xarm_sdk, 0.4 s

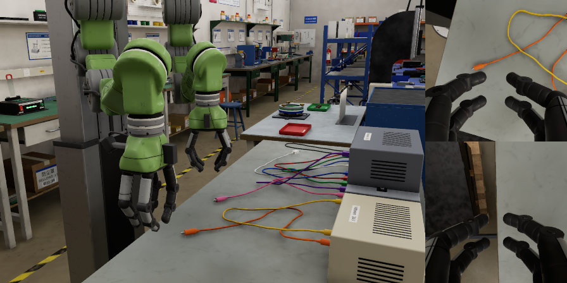R 359 -439 190, 0 0 -100, 0 100 0, 18, tips 18 -17 147, 18 17 147, -18 17 147, -18 -17 147. L 316 -110 183, 1 0 -100, 92 38 1, 25, tips 18 20 146, 18 -21 147, -18 -21 146, -18 21 146. Base. Camera 719 -964 487, -40 88 -25, 91 41 -2
right.set_servo_cartesian([359.1, -438.9, 190.4, -179.8, -0.1, -179.8])
right.set_gripper_position(121)
right.move_thumb(18.3, -16.8, 146.7)
right.move_index(18.4, 17.1, 146.6)
right.move_middle(-18.4, 17.0, 146.8)
right.move_ring(-18.4, -16.7, 146.7)
left.set_servo_cartesian([315.8, -109.7, 182.7, 179.5, -0.1, 112.6])
left.set_gripper_position(168)
left.move_thumb(18.3, 20.1, 146.1)
left.move_index(18.4, -20.7, 146.6)
left.move_middle(-18.4, -20.8, 146.3)
left.move_ring(-18.4, 20.5, 146.2)
base.move(0.0, 0.0, 0.0)

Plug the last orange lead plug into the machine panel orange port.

right.set_servo_cartesian([359.0, -438.9, 190.5, -179.7, -0.1, -179.8])
right.set_gripper_position(120)
right.move_thumb(18.7, -17.4, 147.1)
right.move_index(18.4, 17.7, 146.8)
right.move_middle(-18.4, 16.7, 146.7)
right.move_ring(-18.4, -16.6, 146.7)
left.set_servo_cartesian([284.2, -136.5, 182.3, 179.9, -0.1, 89.6])
left.move_index(18.4, -20.6, 146.4)
left.move_middle(-18.4, -21.3, 146.2)
left.move_ring(-18.4, 21.2, 146.3)
